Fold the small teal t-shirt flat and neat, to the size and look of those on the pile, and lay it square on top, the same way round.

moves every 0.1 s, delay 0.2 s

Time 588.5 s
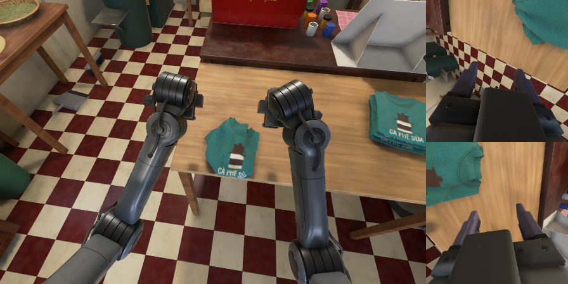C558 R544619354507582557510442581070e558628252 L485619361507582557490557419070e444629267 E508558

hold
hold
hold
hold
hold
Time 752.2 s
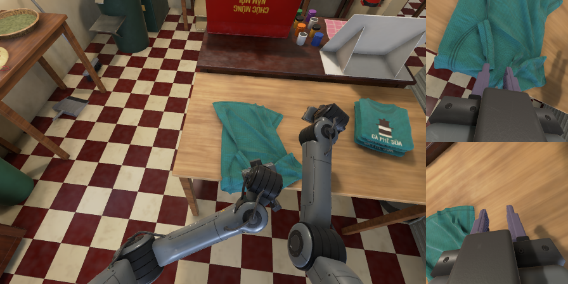C558 R598656376519577561588515455036e558624259 L536657323512583554596476516029e456635255 E505558

L455485508502507505500
L452486509502508505500
L451487509502507505500
L451489508502507505500
L454490508502506505500
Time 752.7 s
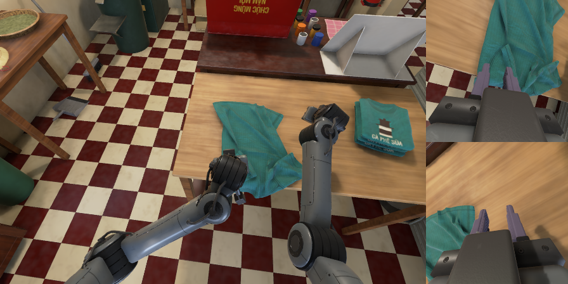C558 R597656376519577561588515455036e558624259 L511648327512582556599485501029e438638253 E505558

L458492508501505505500
L460493508501504504500
L460494508501503504500
L460494507501503504500
L461494507501503504500
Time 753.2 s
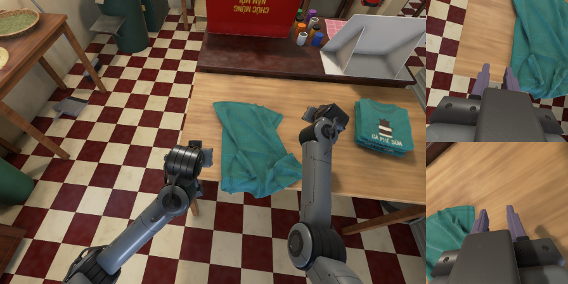C558 R598656376519577561588515455036e558624259 L487644332511582557599494491029e429643244 E505558

L461495507500503504500
L461496507500503504500e499503492
L464497507501503504500
L469498506501502504500
L475499505501502503500
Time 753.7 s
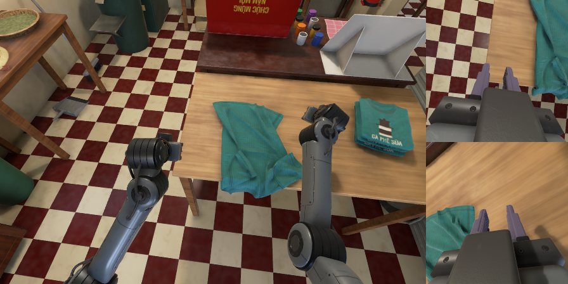C558 R598656376519577561588515455036e558624259 L466641335509582557599501484029e429646238 E505558

L479499504
L484499503500501502500
L489499502
L494500501
hold
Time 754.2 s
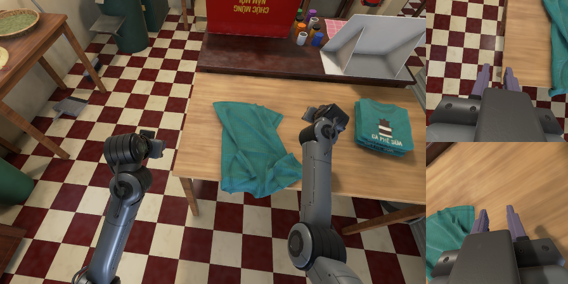C558 R598656376519577561588515455036e558624259 L455641337507582557598505481029e431646236 E505558

hold
hold
hold
R501500499500501501500 B500500501
R503500498 B500500502
R504500498 B500500503
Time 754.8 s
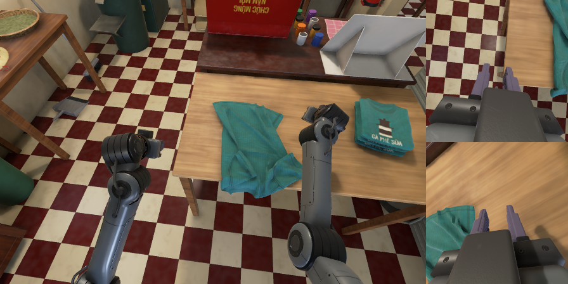C558 R598656376519577561588515455036e558624259 L454641337507582557598505481029e431646236 E505558

R505500497 B500500504
R507500496500501500500 B500500505
R508501496500502500500 B500500506
R509500495 B500500507
R510500494500502500500 B500500508
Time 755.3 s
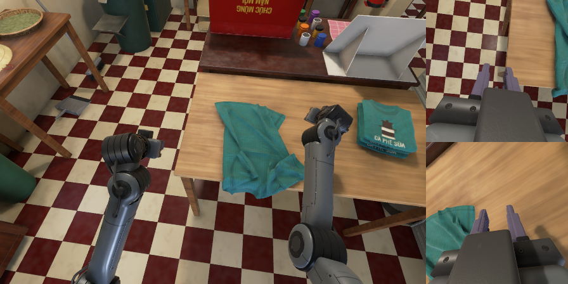C558 R601656374519577561587516453036e559625259 L455641337507582557598505481029e431646236 E505558

R512500493 B500500509
R513500492500502500500 B500500510
R514500492500503500500 B500500511
R515500491 B500500512
R516500490500502499500 B500500513
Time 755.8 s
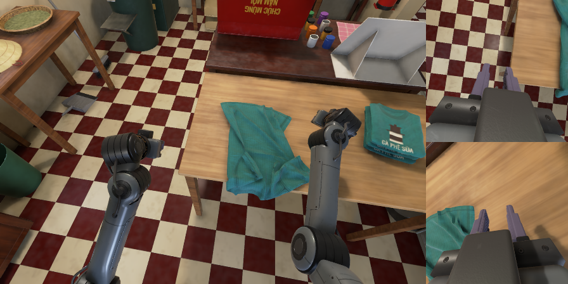C558 R607656370521577560585516450036e560627257 L455641337507582557598505481029e431646236 E505558

R518500488500503499500 B500500514
R518500487500503500500 B500500515
R519500487500503500500 B500501516
R520500486500504500500 B500501517
R520500485500504500500 B500500518
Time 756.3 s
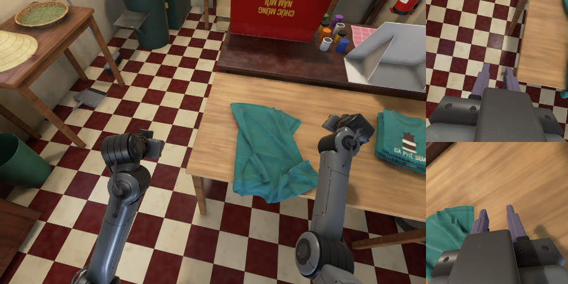C558 R617656364525577559582515446036e563630254 L455641337507582557598505481029e431646235 E505558

R521501484500504500500 B500499518
R523500483500504500500 B500500519
R523500482500504500500 B500500520
R522500481500504500500 B500500520
R523501480500504500500 B500500521
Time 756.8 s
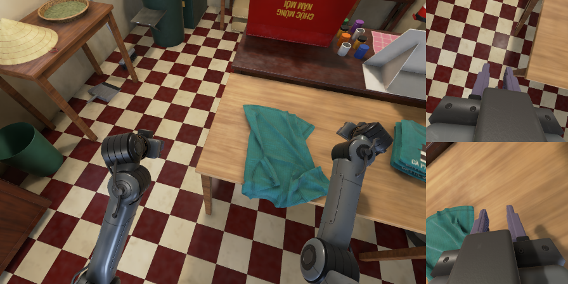C558 R629656355529577557578515439036e567633251 L455641337507582557598505481029e431646235 E505558

R525500480500504500500 B500500521
R524500479500504500500 B500500522
R524499477500505500500 B500500522
R523500477500505500500 B500500523
R524501476500505500500 B500500523
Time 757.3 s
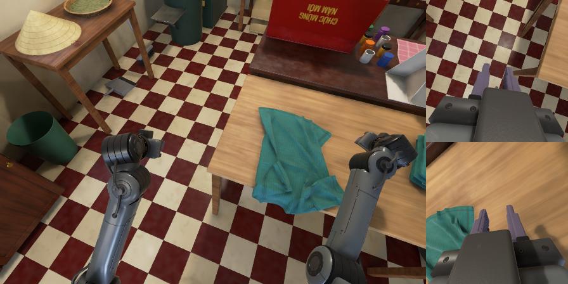C558 R642656344534577555573515433036e570635246 L455641337507582557598505481029e431646235 E505558

R524500475500505500500 B500500524
R524500474500505500500 B500500524
R523500474500505500500 B500500524
R522500473500505500500 B500500524
R522500473500505500500 B500500524
